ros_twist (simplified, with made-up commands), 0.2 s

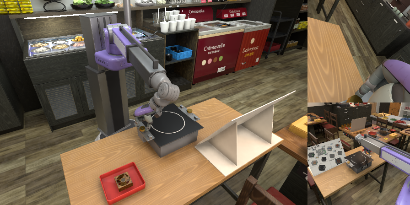R 647 -333 113, 0 0 -100, -91 -42 0, 6, tips 16 29 122, 15 68 123, 7 33 70, -8 28 65, -17 31 56. Base. Camera 1140 -760 668, -59 60 -54, 71 70 0

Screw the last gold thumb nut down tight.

twist: {linear: {x: -0.002, y: -0.001, z: -0.001}, angular: {x: 0.01, y: 0.00, z: 1.80}}
gripper: {position: 0.007}
thumb: {thumb_x: 0.000, thumb_y: -0.006, thumb_z: 0.001}
index: {index_x: -0.001, index_y: 0.005, index_z: 0.000}
middle: {middle_x: 0.000, middle_y: 0.000, middle_z: 0.000}
ring: {ring_x: 0.002, ring_y: 0.000, ring_z: -0.005}
little: {little_x: 0.000, little_y: 0.000, little_z: 0.000}
cmd_vel: {linear: {x: 0.000, y: 0.000}, angular: {z: 0.00}}
